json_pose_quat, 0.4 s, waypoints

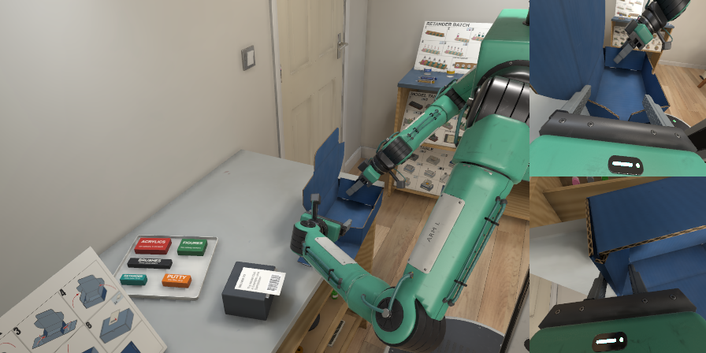R 483 -107 866, 62 16 -77, -11 99 12, 38. L 463 110 896, 6 -94 -34, -100 -4 -8, 97. Base. Camera 63 1026 1649, 49 -71 -52, -85 -53 -7
{"right": {"position": [0.483, -0.107, 0.866], "rotation": [0.333, -0.031, 0.939, 0.077], "gripper": 0.038}, "left": {"position": [0.463, 0.110, 0.896], "rotation": [0.374, 0.572, -0.585, 0.438], "gripper": 0.097}, "base": [0.000, 0.000, 0.000]}

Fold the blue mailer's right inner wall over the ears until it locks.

{"left": {"position": [0.450, 0.115, 0.896], "rotation": [0.378, 0.583, -0.575, 0.431], "gripper": 0.074}}
